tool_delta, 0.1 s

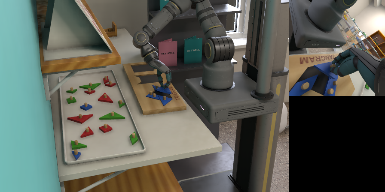R 64 671 1460, 4 100 -5, 74 -6 -67, 6, tips 13 29 104, 20 50 105, 6 46 105. Base. Camera 736, -1 44 90, 100 3 0

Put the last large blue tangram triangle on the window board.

R507501502500501495498t500501500i500499500m500500500
